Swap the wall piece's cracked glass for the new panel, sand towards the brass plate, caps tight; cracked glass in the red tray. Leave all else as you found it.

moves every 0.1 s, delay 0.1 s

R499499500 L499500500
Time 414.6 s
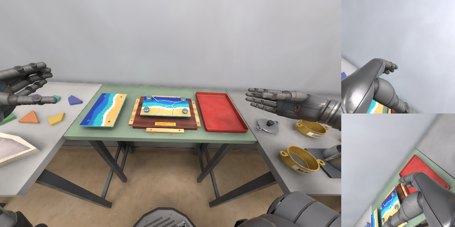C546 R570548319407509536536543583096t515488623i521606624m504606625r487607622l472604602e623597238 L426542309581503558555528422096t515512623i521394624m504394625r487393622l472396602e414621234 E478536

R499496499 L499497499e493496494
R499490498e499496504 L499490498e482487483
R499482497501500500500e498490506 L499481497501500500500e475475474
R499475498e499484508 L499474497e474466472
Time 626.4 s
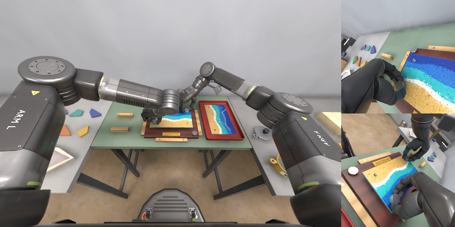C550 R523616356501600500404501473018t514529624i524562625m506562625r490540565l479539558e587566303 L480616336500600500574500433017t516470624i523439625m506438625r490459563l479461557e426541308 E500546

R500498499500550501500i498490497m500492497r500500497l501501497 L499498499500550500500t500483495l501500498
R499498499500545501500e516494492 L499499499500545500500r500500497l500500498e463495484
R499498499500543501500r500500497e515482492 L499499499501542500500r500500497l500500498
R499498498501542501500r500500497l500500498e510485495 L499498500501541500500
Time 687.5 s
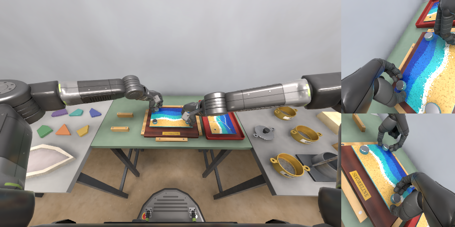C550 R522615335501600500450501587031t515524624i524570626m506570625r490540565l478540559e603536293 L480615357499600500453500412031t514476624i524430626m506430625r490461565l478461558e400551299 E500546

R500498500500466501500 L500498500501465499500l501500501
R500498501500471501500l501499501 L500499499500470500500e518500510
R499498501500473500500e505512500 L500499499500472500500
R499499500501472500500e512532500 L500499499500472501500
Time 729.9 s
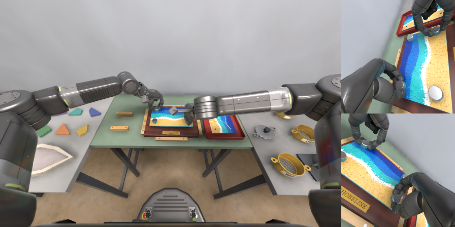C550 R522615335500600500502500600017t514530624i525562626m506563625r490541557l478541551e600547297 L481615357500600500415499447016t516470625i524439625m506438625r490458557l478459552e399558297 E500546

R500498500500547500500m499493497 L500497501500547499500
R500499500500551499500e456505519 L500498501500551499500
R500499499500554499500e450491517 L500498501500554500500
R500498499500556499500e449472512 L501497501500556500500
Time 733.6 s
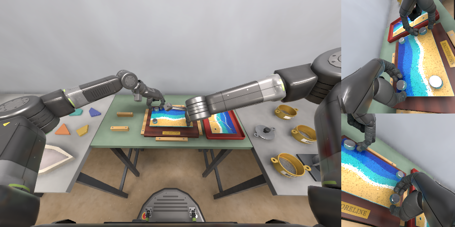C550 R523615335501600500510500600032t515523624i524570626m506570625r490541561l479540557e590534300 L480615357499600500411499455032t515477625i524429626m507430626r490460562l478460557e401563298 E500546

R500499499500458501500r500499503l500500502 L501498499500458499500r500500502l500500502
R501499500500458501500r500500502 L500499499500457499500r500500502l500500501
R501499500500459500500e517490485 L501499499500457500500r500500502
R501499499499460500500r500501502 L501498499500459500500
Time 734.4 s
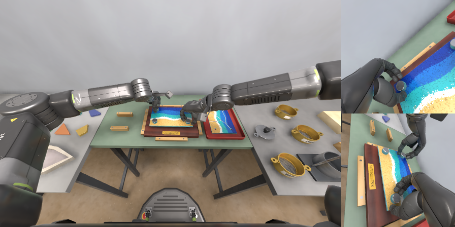C550 R523615335501600500420501560031t515524625i524570626m507570625r490540566l478539559e602527290 L480615357501600500493500400032t515477625i524430626m507430626r490460566l479461559e404562300 E500546

R500499500500472501500e517545501 L500500499500472501500
R501499499500467500500e516554501 L501499499500468500500
R500499498500463500500e506554505 L501499499500465500500
R500499498500458500500 L500498499500459500500
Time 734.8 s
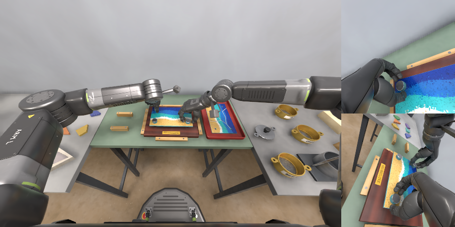C550 R523614335501600500403501524031t515524625i524570626m507570625r490540566l478539559e607541290 L480615357501600500533500406032t515477625i524430626m507430626r490460566l479461559e412563304 E500546

R499500499500452500500 L499500499499452500500e543500513
R499498499500457501500 L499500498499458501500e539493511
R498498499500475501500 L499499499500476501500
hold
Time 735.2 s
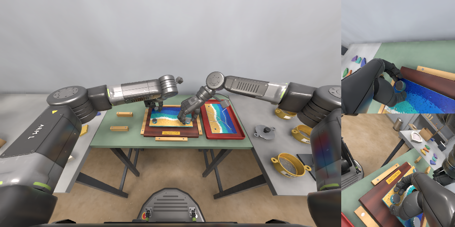C550 R523614335500600500405500468031t515524625i524570626m507570625r490540566l478539559e602554295 L480615357500600500578500437032t515477625i524430626m507430626r490460566l479461559e427563308 E500546

hold
hold
L500499499
hold
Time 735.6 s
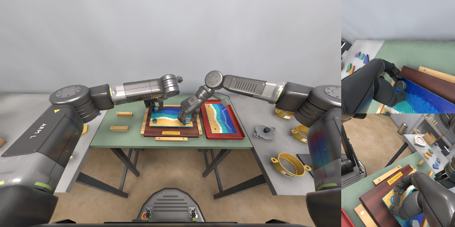C550 R523614335500600500406500465031t515524625i524570626m507570625r490540566l478539559e601554296 L480615357500600500580500440032t515477625i524430626m507430626r490460566l479461559e429562309 E500546

R499500500
R499500500
hold
hold
hold
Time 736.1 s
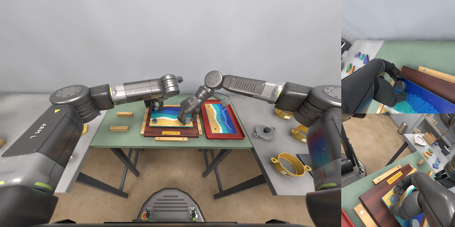C550 R522615335500600500406500465031t515524625i524570626m507570625r490540566l478539559e601554296 L480615357500600500580500440032t515477625i524430626m507430626r490460566l479461559e429562309 E500546

Rt500506500i500493500m500496501 Lt500494500i500506500m500506500e502496501
hold
Rt500506499i500493499m500495500 Lt500494500i500506500m500506500e501491501
R499500499500501500500t500505500i500493500m500494500 L499499499500501500500t500495500i500507500m500506500
R499499499500502500500t500500499i500498500m500494500 L499498499500502500500t500500499i500506500m500506500
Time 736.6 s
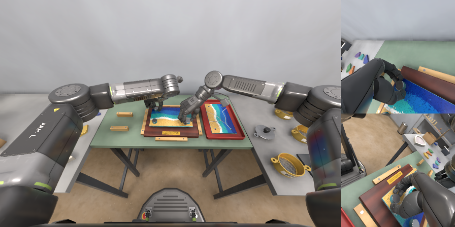C550 R522615335500600500406500465022t515528625i524564626m507566626r490540566l478539559e601554296 L480615357500600500580500440022t515472625i524436626m507435626r490460566l479461559e429560309 E500546

R499499499500504500500m500494500 L499499499500504500500i500507499m500501499
R500499499500510500500t500506499i499496499m500498499 L500499499500510500500t501491498i499503499m499504498
R500499499500518500500t501513497i499493497m499497497r500500497l501500498 L500499499500518500500t501484496i498505497m499506496r500500497l500500498e486494497
R500499499501530499500t501515496i499492497m499496497 L500498499500530500500t501484496i498504498l501500497
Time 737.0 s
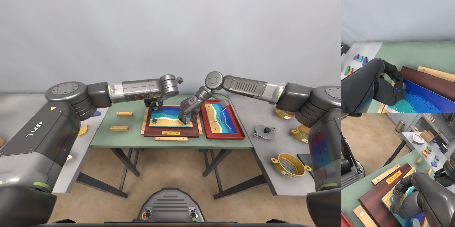C550 R522615335500600500404500471020t515527624i524563626m507562626r490540566l478539559e602554295 L480615357500600500576500435019t515472624i525440626m506437626r490460566l479461559e428559309 E500546

R500499499501540499500t502514496r500500497l501500497e517477486 L499498499500540500500i499506498r500500497
R499499499501542500500i498491498m500494498r500500497 L499498499500542500500m500507497r500500497l501499497
R499498499500537501500t503513497m500493498r500500497l500500498e507470491 L498498499501537499500t500485496i499507498r500500497
R499498499500532501500t503515496i498489497m500492497r500500497l500500498 L499498500500532499500t500484495i498508497m500508497l500500498
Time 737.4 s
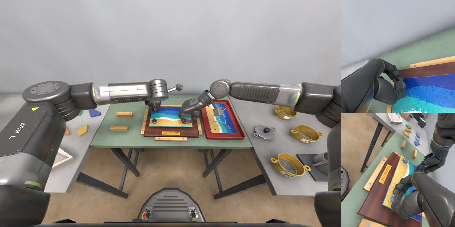C550 R522615335501600500402501518017t514530624i525562626m506562625r490540563l479540557e608547291 L481615357499600500537500407017t516470624i524439626m506437625r490460562l479460556e416557306 E500546

R500498499500530500500t504517495r500500497l500500498 L499498500500530499500t500482495i498509497m500509497r500500497l500500498
R500499499500530500500i498489496l500501498e493476500 L499498500500529500500l500500498
R500499499500530500500r500501497l500501498 L499498500501530499500t499482495r500499497l500499498
R499499499500531500500t504518495l500501498 L499498500501530499500t499482494l500499498
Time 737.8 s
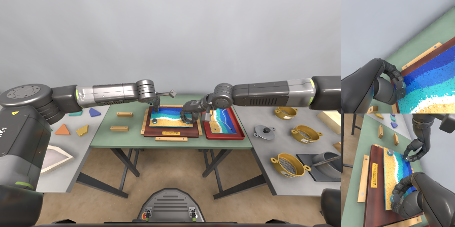C550 R523615335500600500418500557017t514530624i525562626m506562625r490540559l479540554e607537290 L481615357500600499496499400017t516470625i524439625m506438625r490460559l479460553e407556302 E500546

R499499499500533499500 L499497500500531499500
R500498499500537500500r499501499l500501498 L499498500500535500500r499499499l500499499
R500498499501540500500 L499498500500539500500
R499498499501541500500e478505517 L499498501500541499500
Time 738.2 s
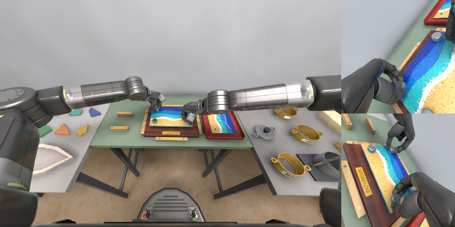C550 R522615335500600500450500586017t514530624i525562626m506562625r490541557l478541552e605538291 L481615357499600499454499411016t516470624i524439625m506438626r490459557l478459552e400556298 E500546

R499498499500541499500m500492496r500501499 L499497501500541499500r500498499
R499498500500541500500 L499497501500541499500
R500499500500543500500e464502520 L500497501500542499500e513523506
R500499499500546499500 L500498501500545499500
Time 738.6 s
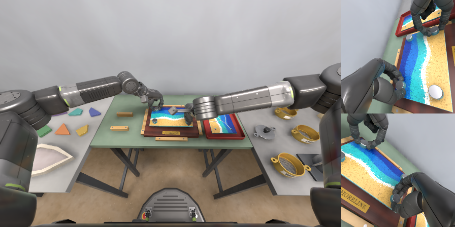C550 R523615335500600500503500600017t515530624i525562626m507562625r490542556l478542551e596540298 L481615357499600500414499449016t516470624i524439625m506438626r490457556l478458551e399558298 E500546

R499498499500550499500 L500498501500549499500
R499498500500553499500e457508517 L500498501500553499500t498482494
R500498499500555500500e455504514 L500498501500556499500
R500498499499557500500e454491510 L501498500499557499500
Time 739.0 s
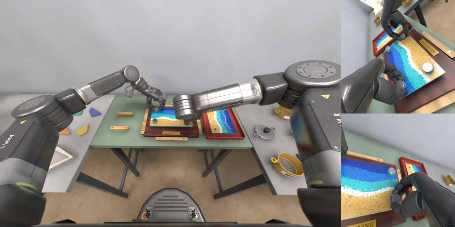C550 R523615335500600501563500577017t514530625i524561625m507562625r490542556l478542551e581543306 L480615357499600500401499512016t516469624i524439626m506438626r490457556l478458551e410566303 E500546

R500498499499549500500e464490506 L501497500499549500500e562490518
R499497499500530499500 L501497500499529500500t497484495
L501496499500511500500
R500498499 L501497499500502500500
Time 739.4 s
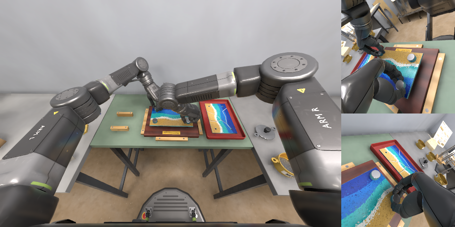C550 R523615335500600501597499526017t514530625i524561625m507562625r490542556l478542551e568541308 L480615357500600500426500568016t516469624i524438626m506437626r490457556l478458551e430564309 E500546

Rt505518494r500501500
hold
L500499499500500500500
hold
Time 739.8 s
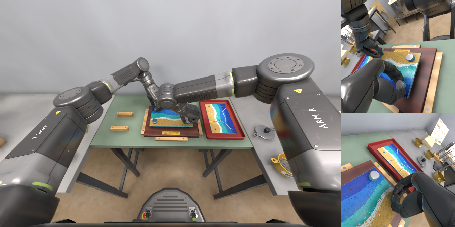C550 R523615335501600501597499524017t515530624i525562625m507562625r490543556l478542551e567541308 L480615357500600500428500569016t515469624i524438626m506437626r490457556l478458551e430564309 E500546

hold
hold
Rt504517495m499492497 L501498499t498485496
R500498499500499500500t502508498i499495499m500496499 L501498499500498500500t499493498i499505499m500505498
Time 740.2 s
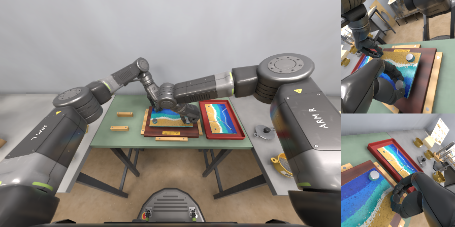C550 R523615335501600500597499524017t515530624i524562625m507562625r490543556l478542551e567541308 L480615357500600500428500569016t515469624i524438626m506437626r490457556l478458551e430564309 E500546

R500498499500496500500t500499500i500501500m501500500 L502497500500495500500t501500500i500499500m500500501
R500498499500489500500m500501500 L502497500500489500500t500501500m500499500
R500498500500480501500t500498500i500501500m500502500 L502498500499480500500t500501500i500498500m500498500
R500499500499465501500t500498500i500502500m500502500 L501499499499464500500t499502500i499499500m500498499
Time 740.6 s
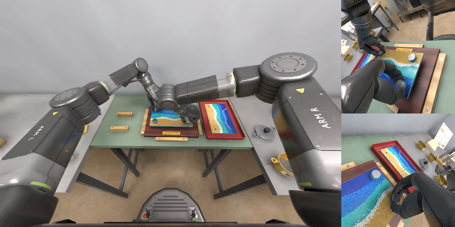C550 R522615335501600500594499534020t515528625i525564626m507564626r490543556l478542551e568540308 L480615357500600501422500562020t515471625i525436626m506435627r490457556l478458551e428564309 E500546

R500499499499451500500t500497500i500503500m500503500e528486491 L500499499500450500500t499503499i500498499m500496499e446503482
R501499498500444500500t500495499i500506499m500506499r500500503l500499501 L499498498500443500500t500507499i499493499m500495499r500501502l500500502
R501499497500445500500t500496500i499505500m500504500r500498506l501498505e539488485 L500497497500444499500t500504500r500502506l501502505
R501499498500449500500t500498500m500503500r500499504l500499504 L501498497500448499500r500501505l500501503
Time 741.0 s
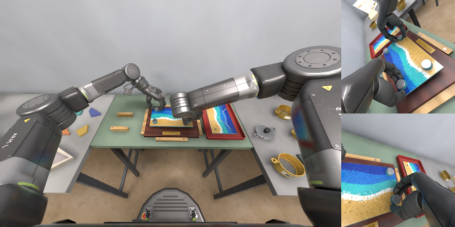C550 R523615335500600500555500583029t515524624i525568625m507568625r490543558l478541551e578536305 L480615357499600500400499502029t515475624i524431625m506431625r490458557l478458552e410565303 E500546

R501499499500454500500i499501500r500497504l500499503 L502499498500454499500i499500500r500503505l501502505
R501499499500458501500t500501500r500498504l500500502e536497482 L502499499500458499500i500502500r500502504l500501504
R501499500500458501500 L501499499500458499500e492494495
R501499499500457501500 L501498499500457500500r500500502e498511497
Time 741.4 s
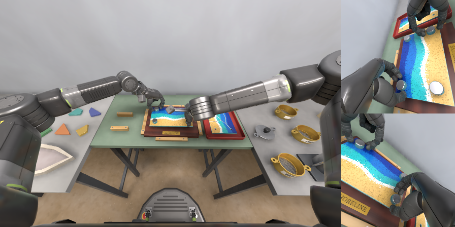C550 R522615335501600500496500600031t515523624i524569625m507570626r490540564l478540556e592534299 L480615357500600500417500444032t515476624i524430625m506430625r490461564l478461558e399561297 E500546

R501499499500461501500r500500502l500500502 L500499499500460500500r500499501e503524499
R501499500500476501500r500501501 L500498500501474500500r500499501l501500501
R500499500500490501500 Lm500501500r500499501
Rl501500501
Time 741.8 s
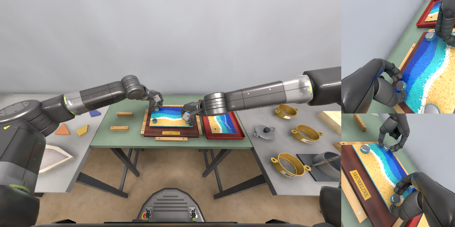C550 R522615335501600500454500589031t515524624i524570625m507570626r490540566l478540558e602532293 L480615357500600500449500414031t515476624i524430625m506430625r490460565l479461559e399566297 E500546

L500500499500500500500r500500501
hold
Rl500499501
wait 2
R501499498 L500499498
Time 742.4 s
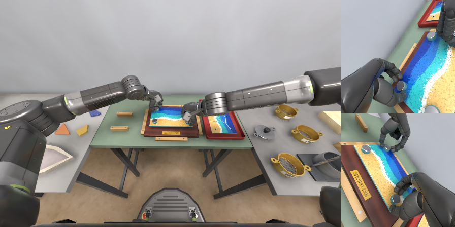C550 R522615335500600500454500589031t515524624i524570625m507570626r490541566l479539559e602532292 L481615357500600500450500413031t515476624i524430625m506431625r490460566l479461560e399566297 E500546

L500499497
hold
hold
hold
